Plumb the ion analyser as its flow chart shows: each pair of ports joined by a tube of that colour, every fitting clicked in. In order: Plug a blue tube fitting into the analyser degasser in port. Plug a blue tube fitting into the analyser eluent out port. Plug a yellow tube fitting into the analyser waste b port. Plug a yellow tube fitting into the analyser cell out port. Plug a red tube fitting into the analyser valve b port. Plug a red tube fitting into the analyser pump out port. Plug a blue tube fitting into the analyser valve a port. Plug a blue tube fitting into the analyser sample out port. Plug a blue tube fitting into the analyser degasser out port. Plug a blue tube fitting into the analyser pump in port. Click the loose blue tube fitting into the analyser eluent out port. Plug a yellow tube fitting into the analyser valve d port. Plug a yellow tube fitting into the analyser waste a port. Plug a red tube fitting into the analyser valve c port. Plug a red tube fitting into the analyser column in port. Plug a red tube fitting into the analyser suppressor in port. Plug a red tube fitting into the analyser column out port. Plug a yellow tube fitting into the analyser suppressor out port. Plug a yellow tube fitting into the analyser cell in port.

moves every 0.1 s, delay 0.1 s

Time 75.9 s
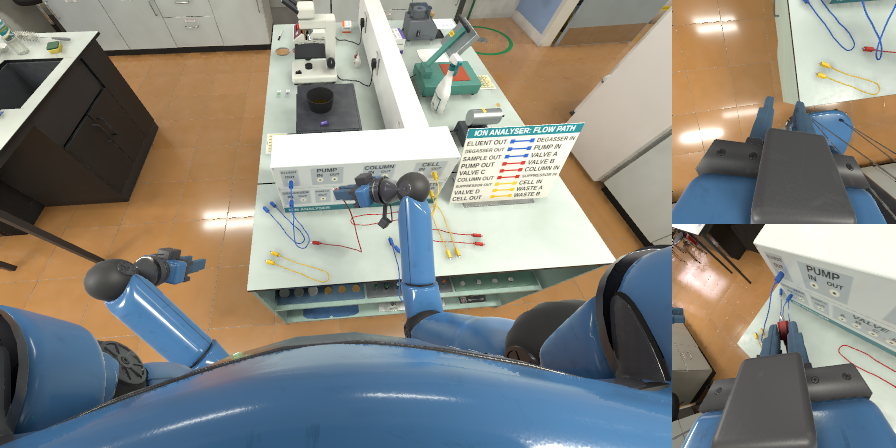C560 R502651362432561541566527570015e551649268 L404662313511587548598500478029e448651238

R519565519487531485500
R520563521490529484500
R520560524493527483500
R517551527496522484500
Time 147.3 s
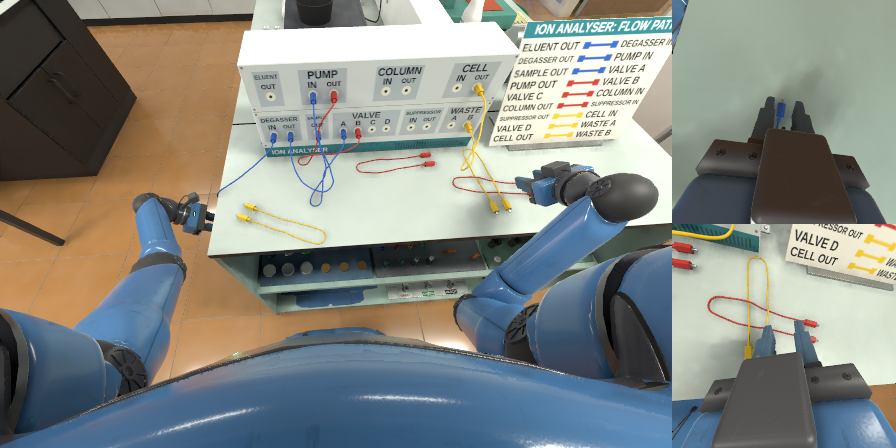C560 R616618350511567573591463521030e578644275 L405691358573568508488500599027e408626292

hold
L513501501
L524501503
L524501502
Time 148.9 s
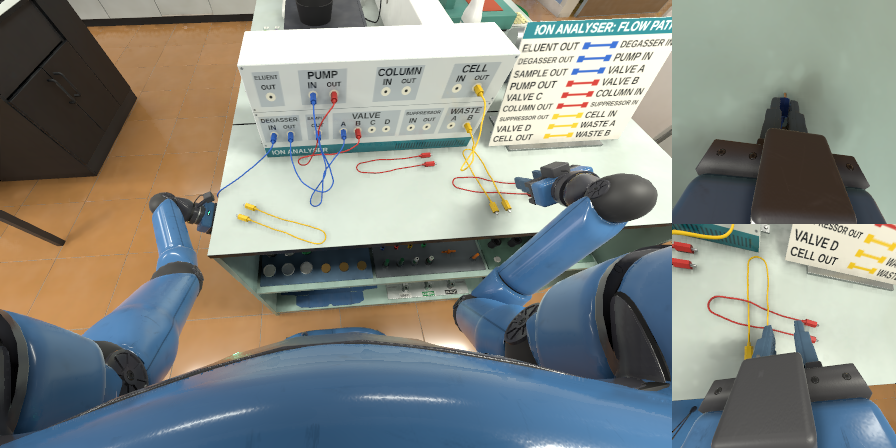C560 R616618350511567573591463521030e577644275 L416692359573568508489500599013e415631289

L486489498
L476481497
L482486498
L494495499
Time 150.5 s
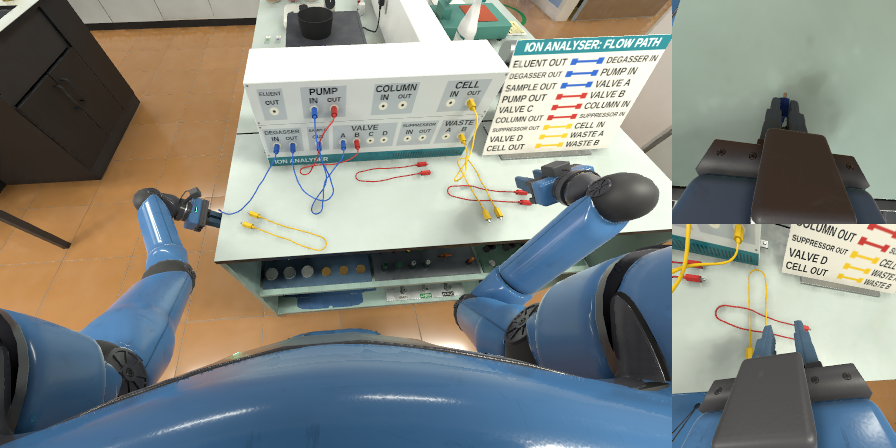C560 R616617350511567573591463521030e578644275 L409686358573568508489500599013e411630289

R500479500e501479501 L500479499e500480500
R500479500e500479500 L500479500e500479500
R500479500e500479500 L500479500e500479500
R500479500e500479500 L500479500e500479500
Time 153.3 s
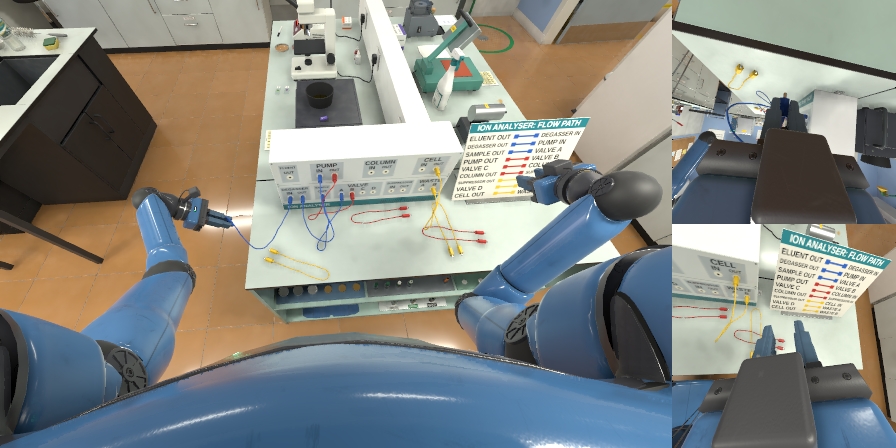C560 R616617350511568573591463521030e578643275 L409686358573568508489500599013e411629289

R500493499e499492499 L500494500e500491501
L500497500
hold
hold
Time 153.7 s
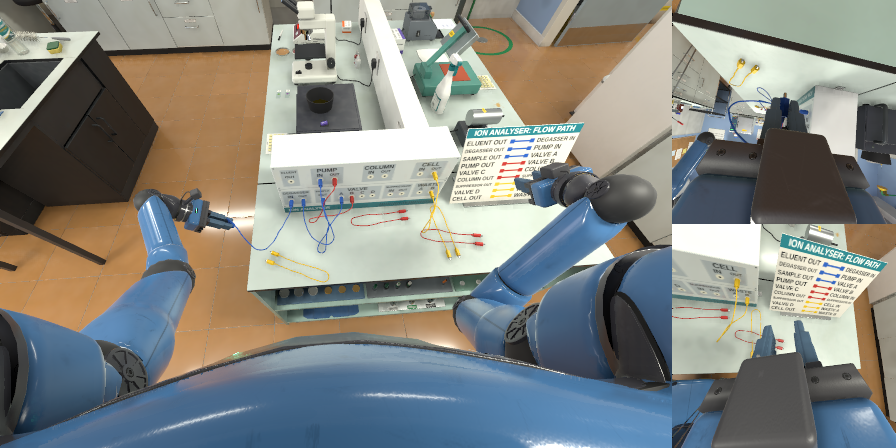C560 R616618350511568573591463521030e577644274 L409687358573568508489500599013e411630289

hold
R500499500 L501499500
L504499501504502502500
L508498502509504505500
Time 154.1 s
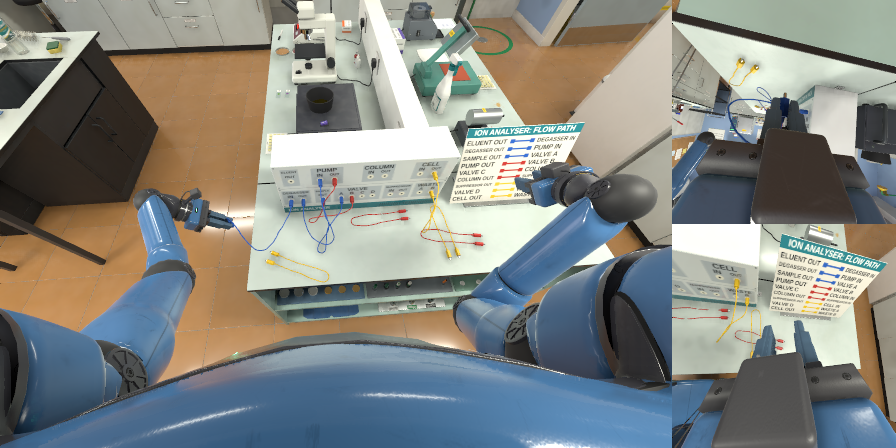C560 R616618350511567573591463521030e577644274 L409687358573568508489499599013e411630289

L516496504516506510500
L525494505523509514500
L531492506526512517500
L532491507526513519500
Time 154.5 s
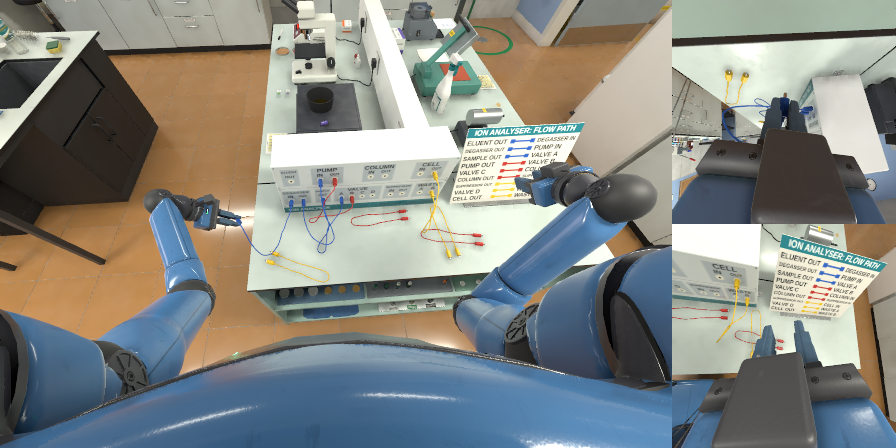C560 R616618350511568573591463521030e578644274 L418685360561576521504471596013e421638280

L532490507525513521500
L532489507524513522500
L532488508522513523500
L532488508521514524500
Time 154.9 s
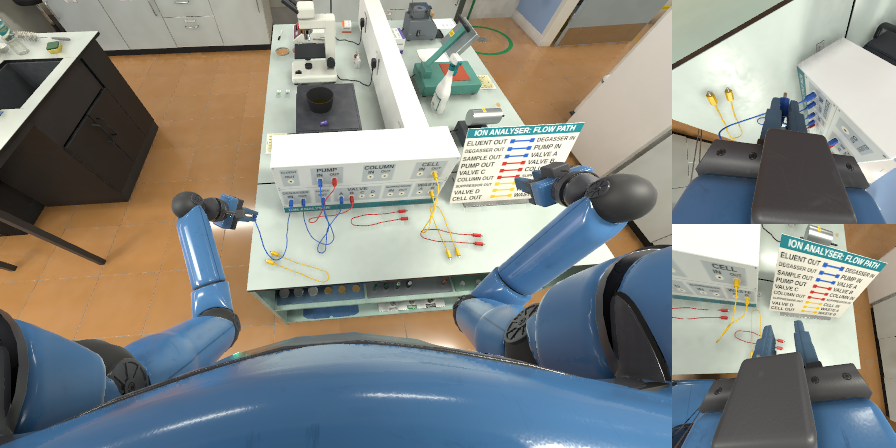C560 R616618350511568573591463521030e577644275 L434680364538582543541444572013e437648265

L531488507520515525500
L529487507518515526500
L528486509516516527500
L528487510515516528500
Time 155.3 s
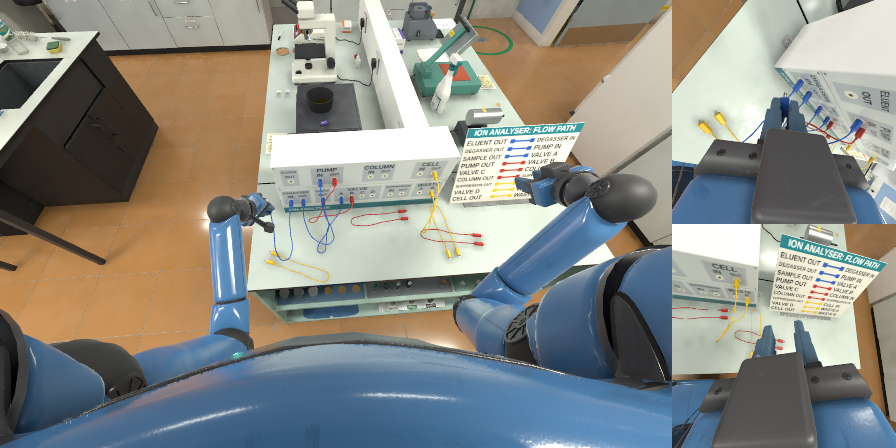C560 R616618350511567573591463521030e577644275 L445675367519580557572449547013e442650258

L527487512514516528500
L526487513513515528500
L523487517511514526500
L519489519508511523500
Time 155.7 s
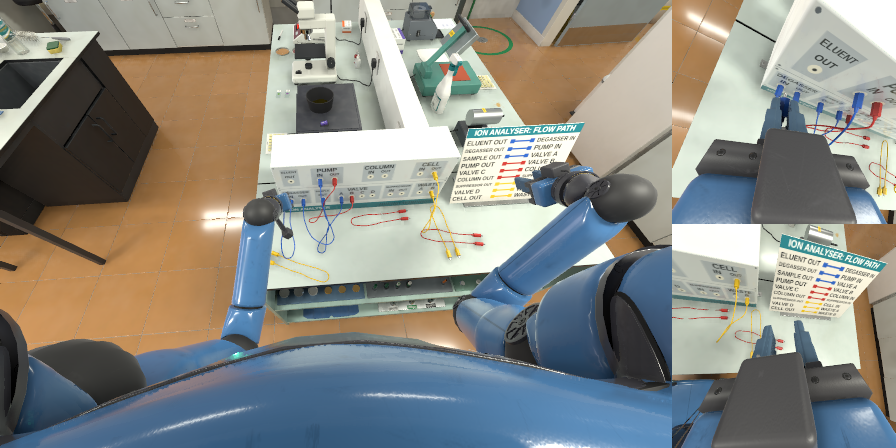C560 R616618350511567573591463521030e577644275 L457669372501571570596480519013e446650255

L512492518505507516500
L507495515503504509500
L503498508
hold
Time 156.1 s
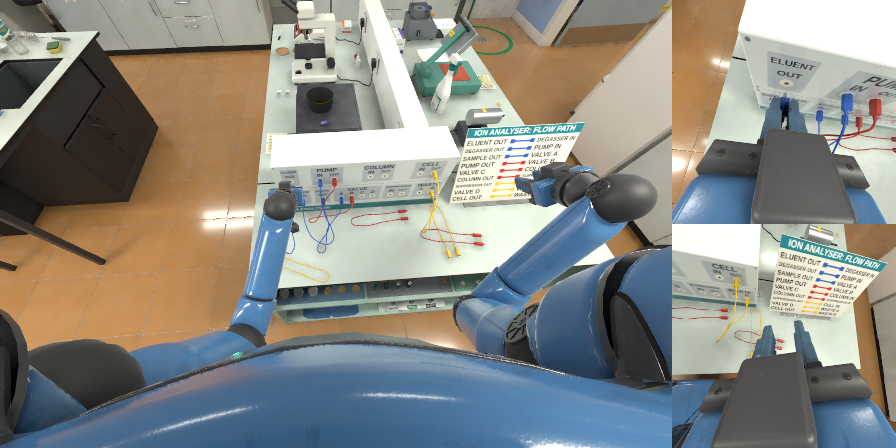C560 R616618350511568573591463521030e577644274 L462666380494566575600500508013e449649260

hold
hold
hold
L499500500
hold
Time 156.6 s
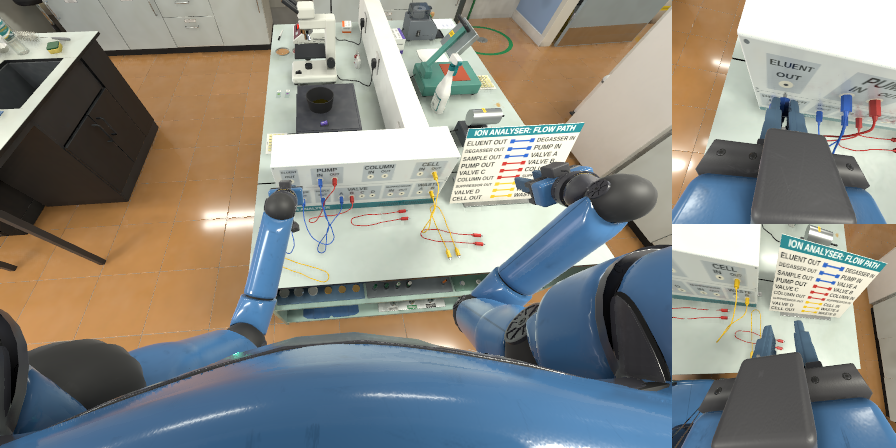C560 R616618350511567573591463521030e577644275 L462666380494566575600500508013e449649260

hold
hold
L500500502497501500500
L500501504494501500500
L499501506
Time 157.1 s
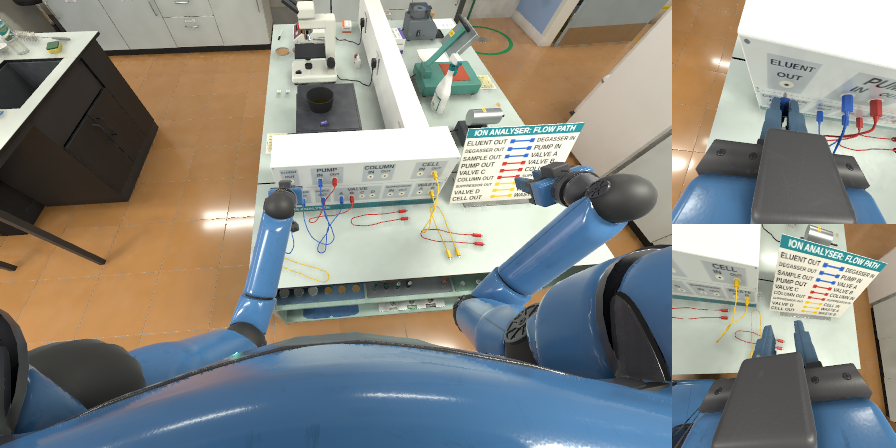C560 R616618350511567573591463521030e577644275 L462666380494567574600500508013e449649261

L500500508
L499500509
L499499511501500500500
L499499513499500500500
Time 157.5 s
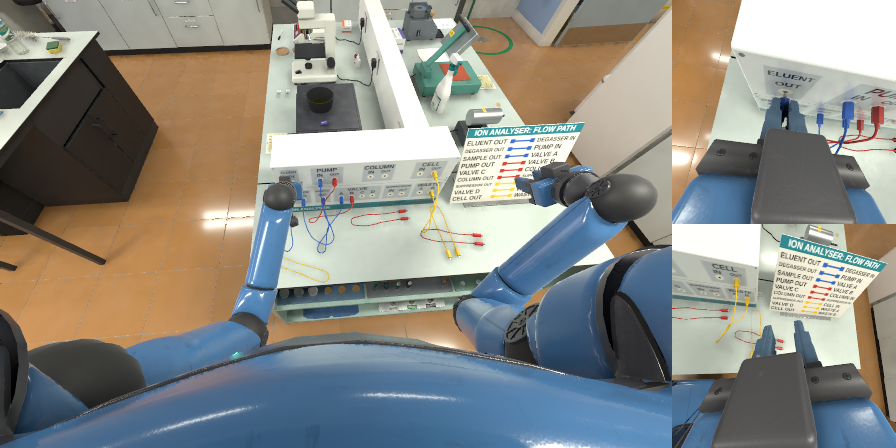C560 R616618350511568573591463521030e577644274 L461667383495570572600500507013e450648266

L499497516499500500500
L499498515504500500500
L499499512510500501500
L499499510507500501500
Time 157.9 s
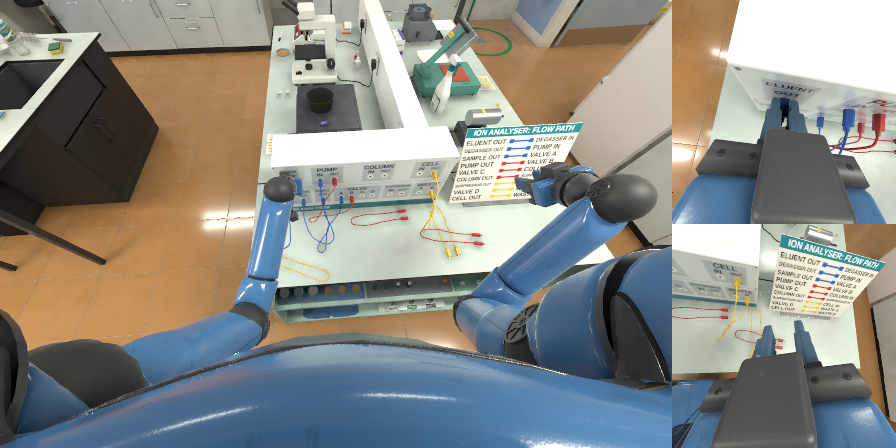C560 R616618350511567573591463521030e577644276 L461667387495571570600500507013e450646271

L499498509501500500500
L499498503499500499500
L500498498500500500500
L500498496500500500500
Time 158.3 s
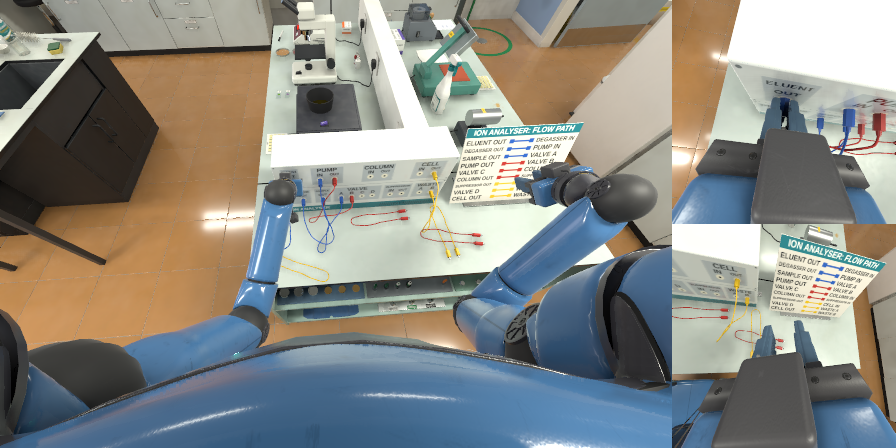C560 R616618350511567573591463521030e577644275 L461667386495570571600500507013e450647268

hold
hold
L500498503501500500500
L500498507502500500500
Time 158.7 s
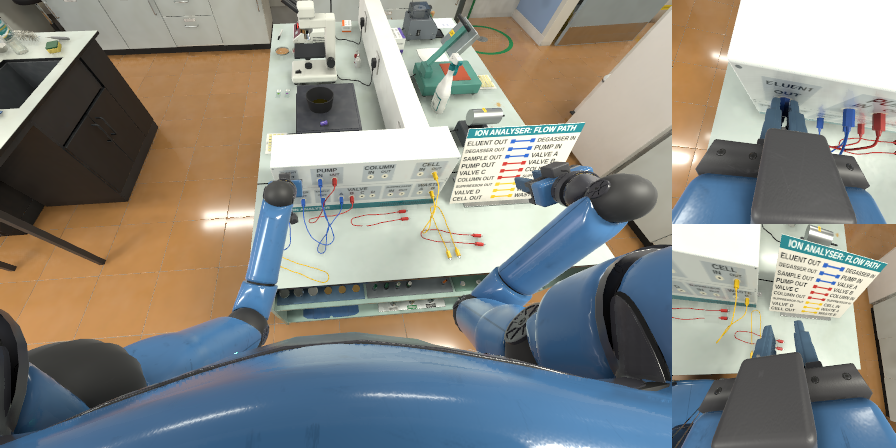C560 R616618350511568573591463521030e577644274 L461667386495570571600500507013e450647268

R500504500499503503500 L499498508
R500510502497508508500 L499498507
R499518504496514514500 L500498503501500500500
R499524503495521519500 L500498500501500500515
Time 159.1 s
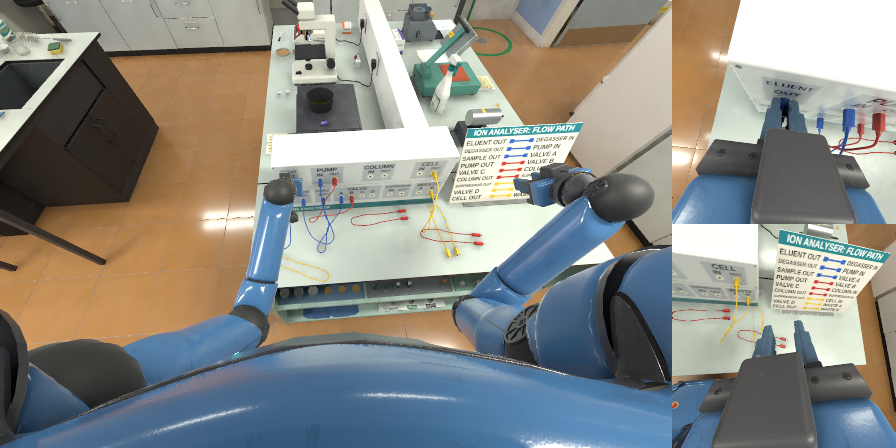C560 R616620350511569571594469516030e577644276 L461667387495570571600500507013e450647270

R500526501494525521500 L500498499501500500500
R500527499493526522500 L500496498
R500527498493528521500 L500488494
R500527498494529519500 L500478487501500500516
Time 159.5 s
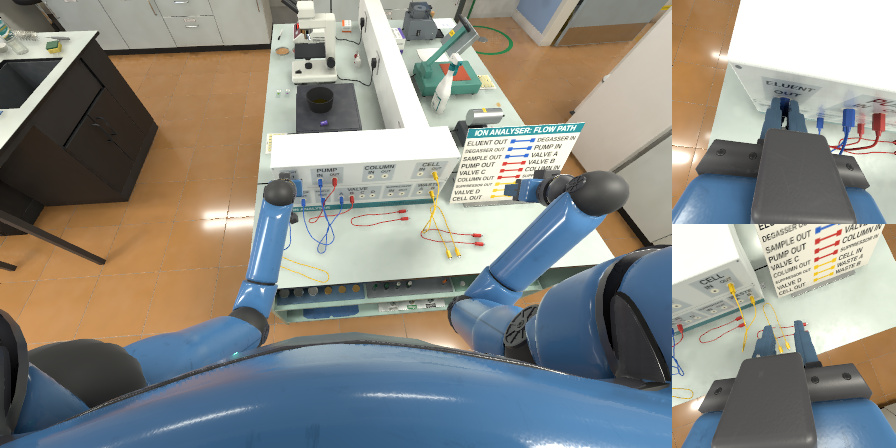C560 R616631350511579560598499483030e575645274 L461667385495570571600500507013e450647268

R499527498494529518500 L493476477499502501500
R499527499494530517500 L483478469497504502500
R499527499493531516500 L472485461495507503500
R499527499493531515500 L465493455494509503500
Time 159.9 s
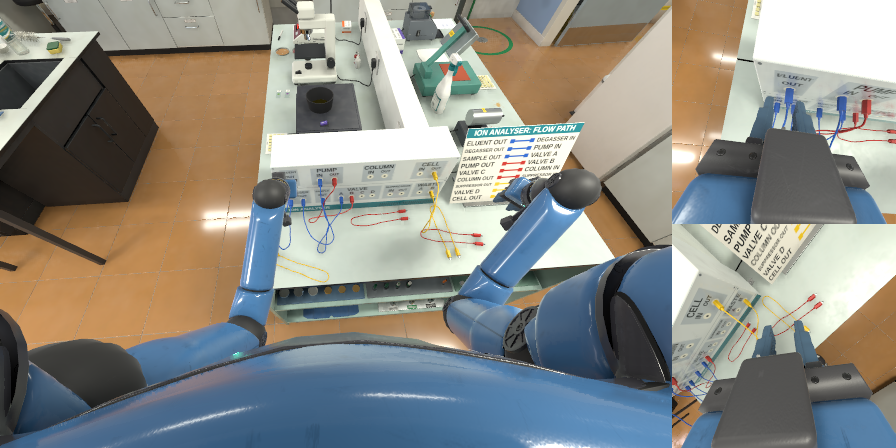C560 R615643350512587547578521441030e572645275 L458657377496571570600502504029e448648263

R499527499493532513500 L461499453493509503500
R500526498493533512500 L459503453493508503500
R500526498493533510500 L458505454494507502500
R500527498493534509500 L458507454494507501500
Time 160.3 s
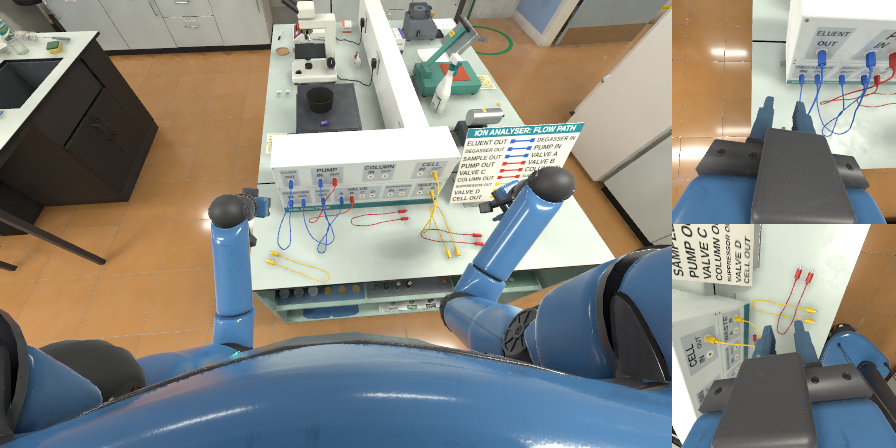C560 R615656349512594531535525410030e571645276 L442656357501577563599506491029e445651250

R499527498493534507500 L459508454493506501500
R499527498492534506500 L458508454493504500500
R499527498492534505500 L458508454494503499500
R499526498492534503500 L459508455495502499500
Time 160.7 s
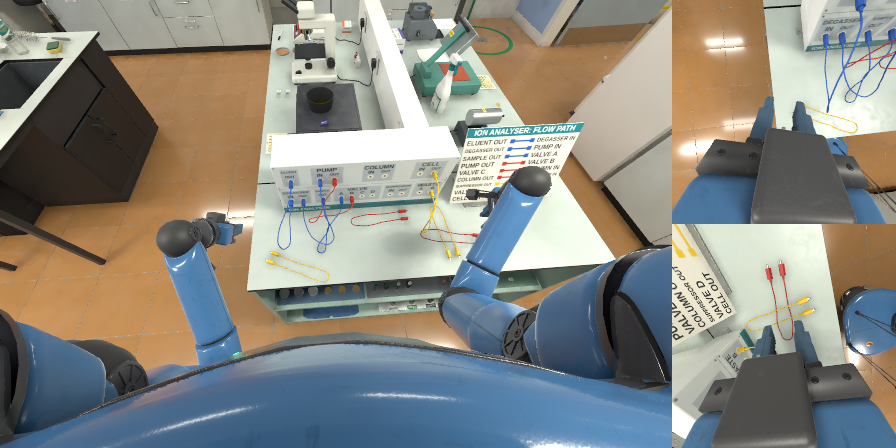C560 R615668349512598513483515403030e570644279 L423659336506583556598505481029e445651240

R499526498492534501500 L463507459495502499500
R498527497491534500500 L468506465496501499500
R498527496490534499500 L477505475497500499500
R498527496489533497500 L486503485497500499500
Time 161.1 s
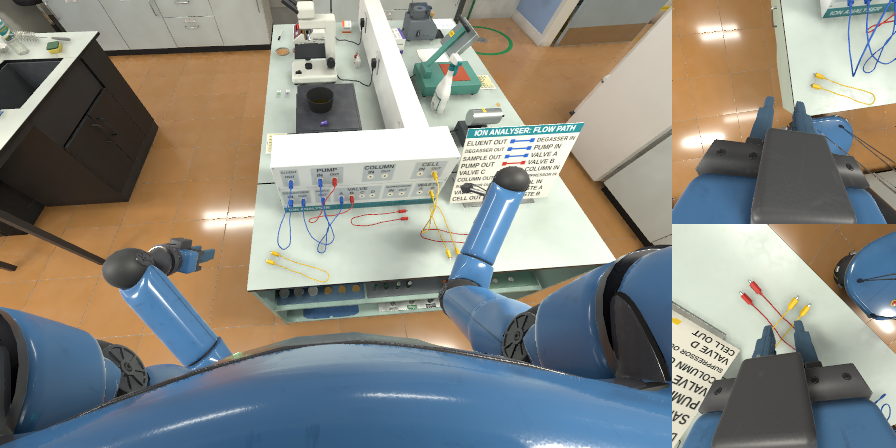C560 R614680348511599493435502424030e571643284 L407661319510586551598502478029e448651238

R498529496488533495500 L493501494
R498531496487532494500 L497501498
R498531496488527494500 L499500500500500500500
R497530497491522494500 L500500500
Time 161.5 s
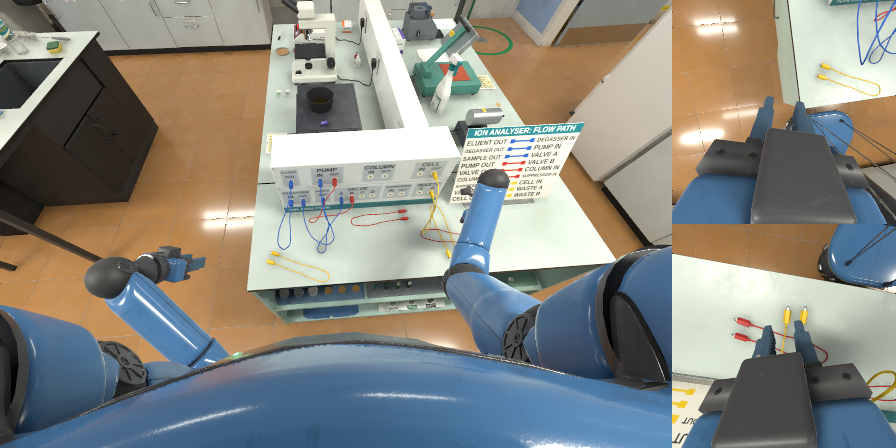C560 R613693346508595469406497465030e574638292 L403662315511587549598500478029e448651238

R498523497494514496500
R499514498497507498500
R500506499
R500502500
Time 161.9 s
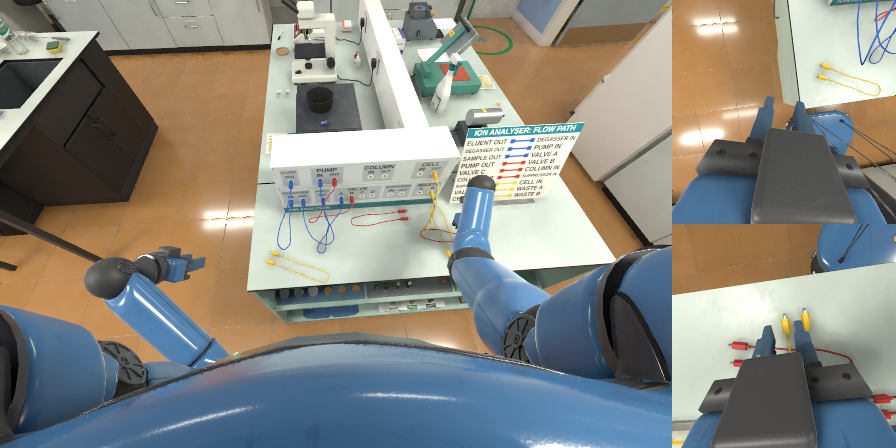C560 R612704344505590457401500488030e576633299 L403662315511587549598500478029e447651238

hold
R500500500500500500500
hold
R500501500
R500510500
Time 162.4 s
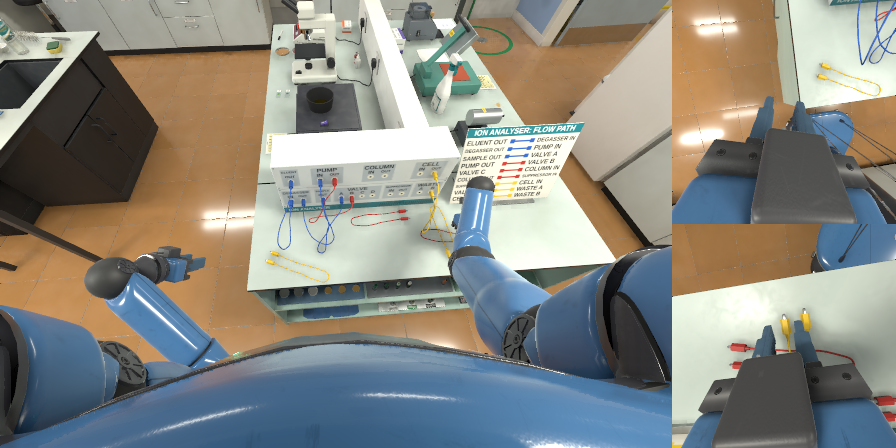C560 R613704344505590458401500488030e576633299 L403662315511587549598500478029e448651238

R500520499
R500521499
R500517500
R500510501
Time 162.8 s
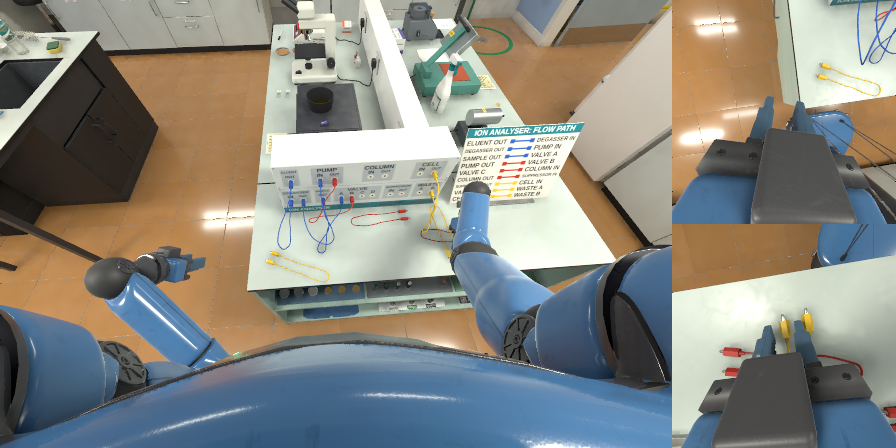C560 R613711344505590457401500488030e577631301 L403662315511587549598500478029e448651238

R499505500
hold
hold
R500500500500500500470
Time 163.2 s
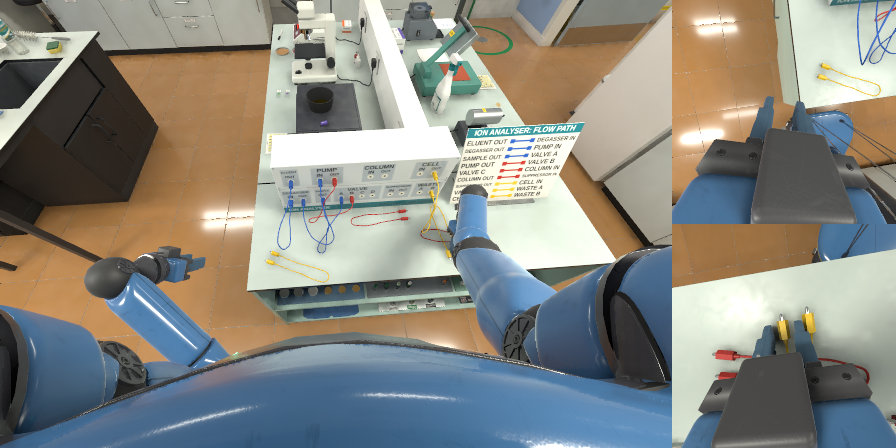C560 R612714344505590458401500488030e578629303 L403662315511587549598500478029e448651238

hold
hold
R501499500
hold
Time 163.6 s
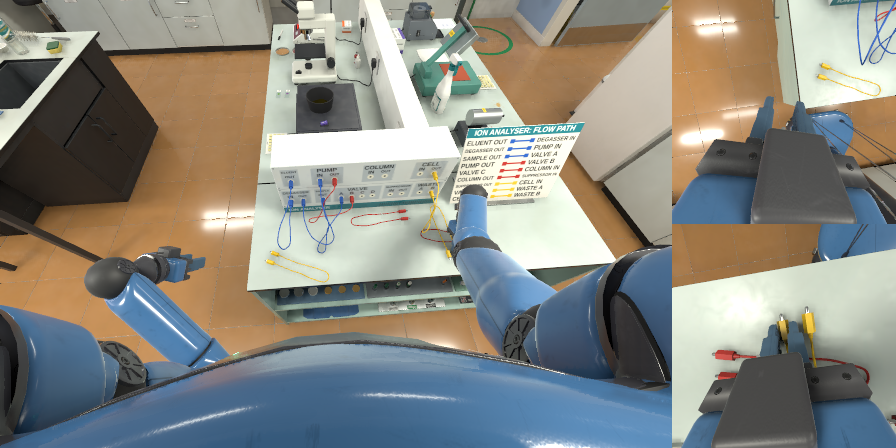C560 R612714344505590458401500488015e578629303 L403662315511587549598500478029e447651238

hold
R500497500
R500484500
R499473499
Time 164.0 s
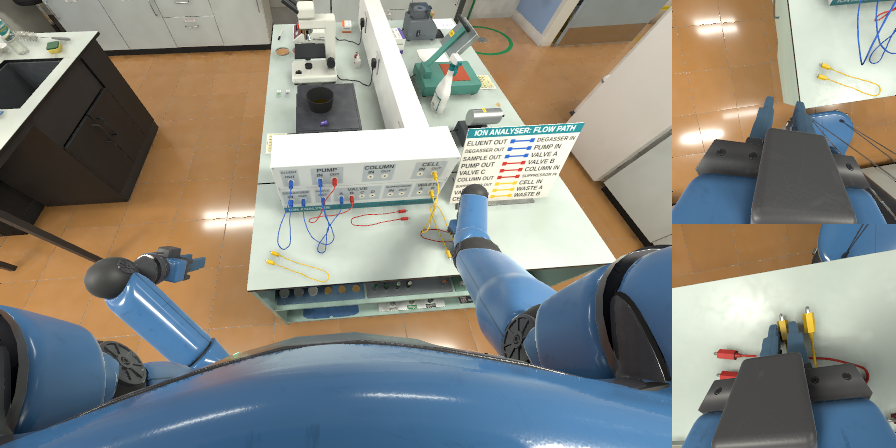C560 R613713344505590458401500488015e578629303 L403662315511587549598500478029e447651238

R499480498
hold
hold
hold
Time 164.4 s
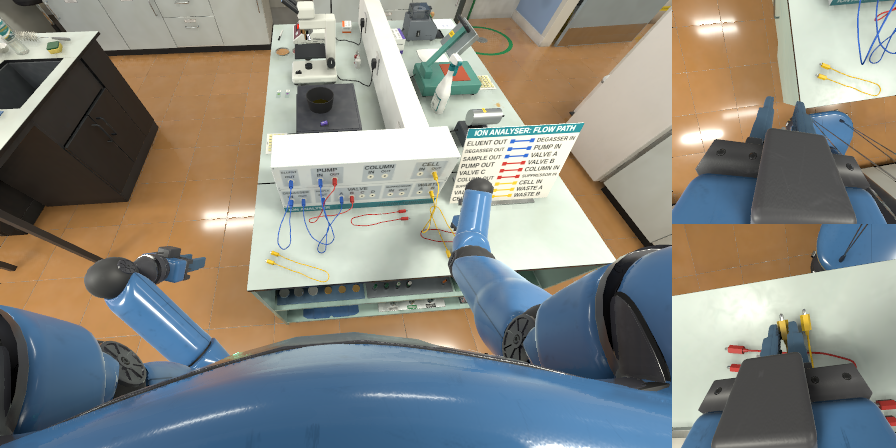C560 R612706344505590458401500488015e576633299 L403662315511587549598500478029e448651239

hold
hold
R501493503501496499500
R501484508502489497500
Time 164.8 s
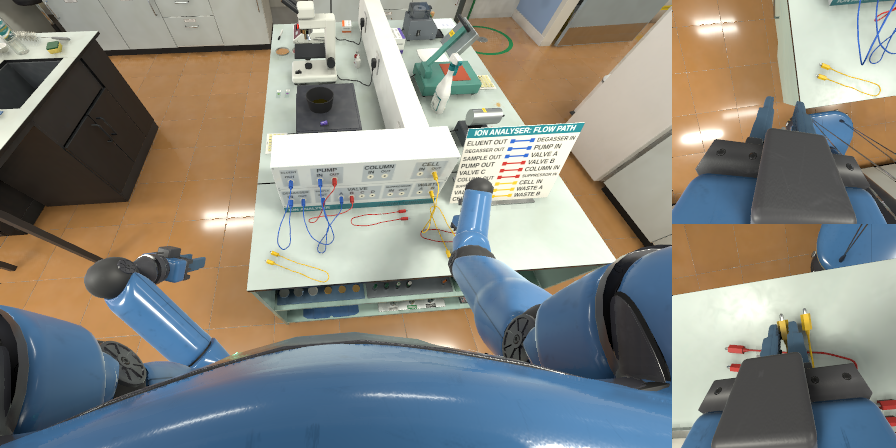C560 R612706344506590458401500487015e576632299 L403662315511587549598500478029e447651238

R501471513502480493500
R502460518501473490500
R503452522500469488500
R503447524498468487500
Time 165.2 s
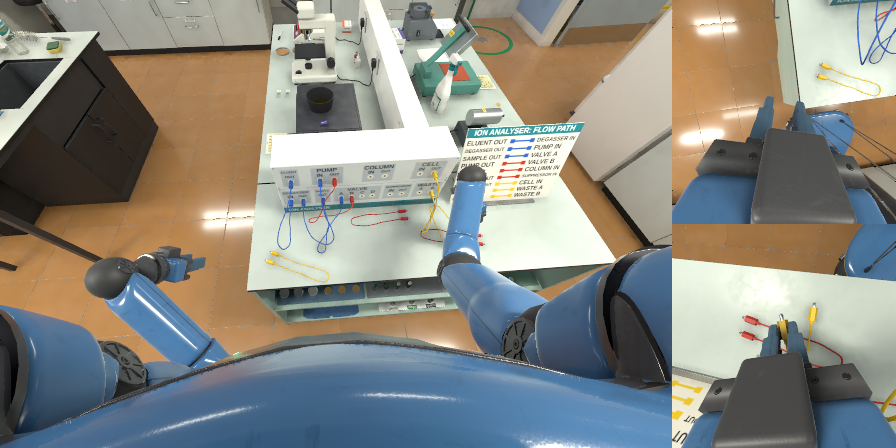C560 R614692351529590466411512456015e570636296 L403662315511587549598500478029e447651238

R502444525496468485500
R501442526494468483500
R500440525492470482500
R499439525490472481500
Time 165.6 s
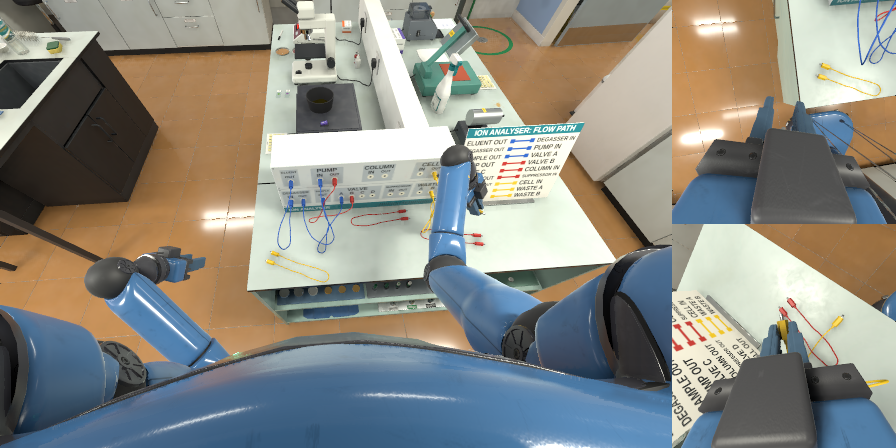C560 R614667362561577483447524419015e563638295 L403662315511587549598500478029e447651238

R498438525489473480500
R497436524488475480500
R496435522487478480500
R494436520486481479500
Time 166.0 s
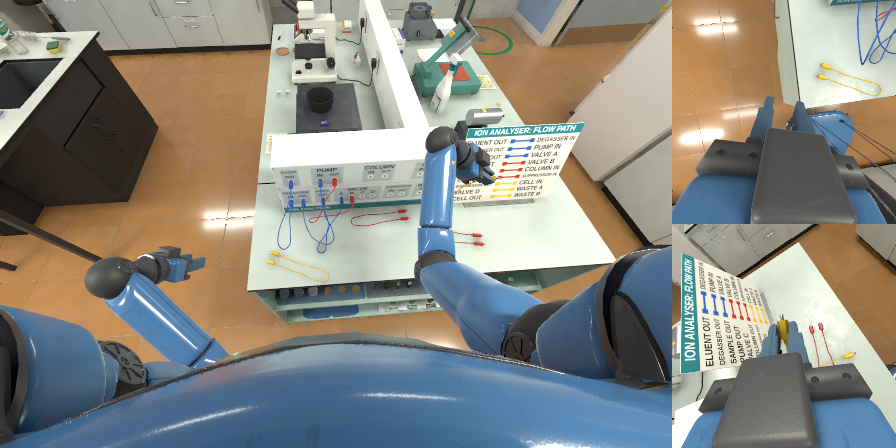C560 R613640373584555501489518402015e558637298 L403662315511587549598500478029e448651238

R493438515487485481500
R493443510490489484500
R495456505494494490500
R497469502497497495500
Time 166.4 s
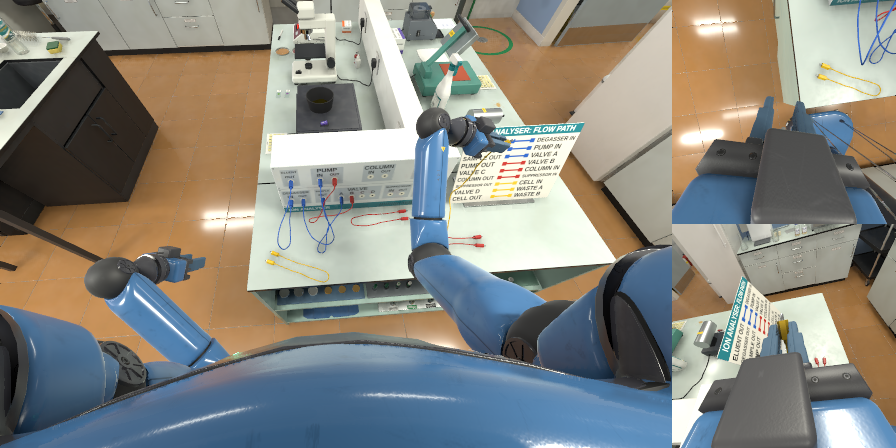C560 R610614378594533511512501401015e554635302 L403662315511587549598500478029e448651238

R499475500
R499477500500500499500
R500476500
R500474500
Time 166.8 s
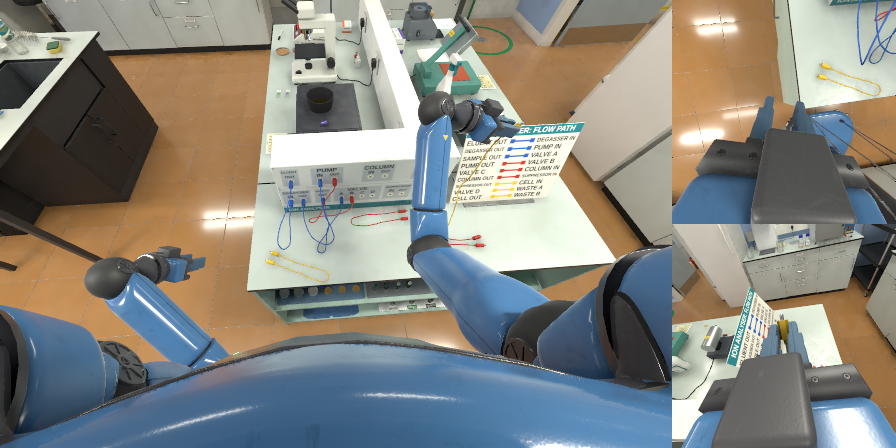C560 R609603379594531512513499401015e553632306 L403662315511587549598500478029e447651238

R500465500
R501455499
R502451499501501501500
R502455499501501502500
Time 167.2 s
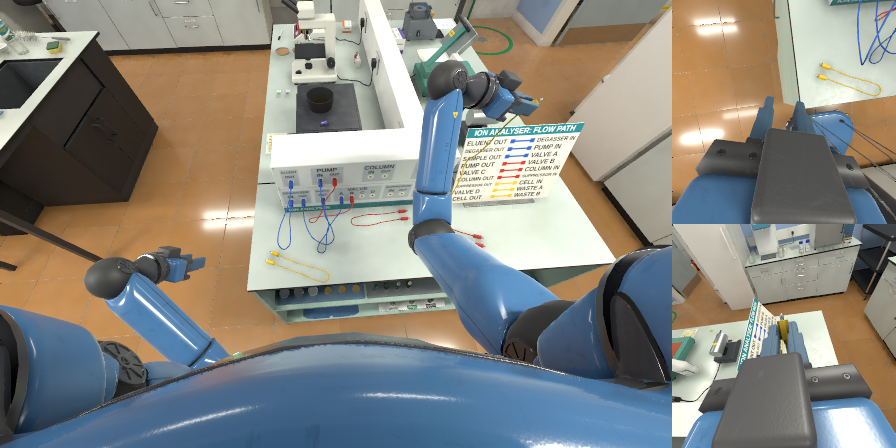C560 R610584378594531512512500401015e554622316 L403662315511587549598500478029e448651238

R501467500
R501480500
R501491500
hold
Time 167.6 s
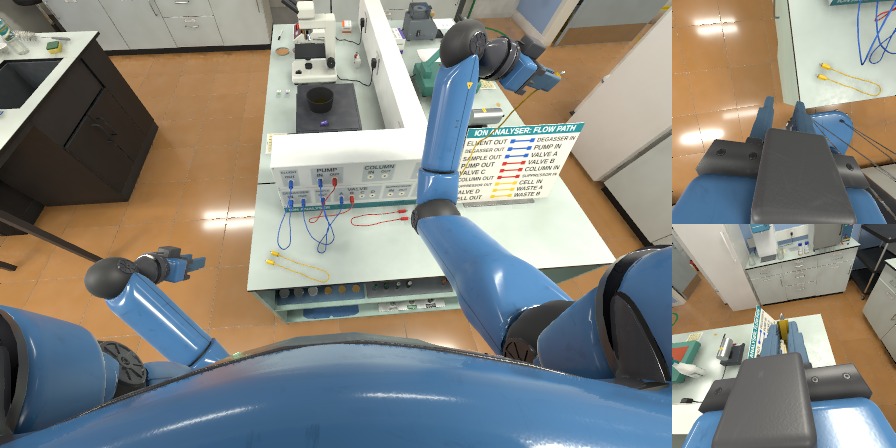C560 R610574378594532512512500401015e554617321 L403662315511587549598500478029e448651238

R500499500
hold
hold
hold
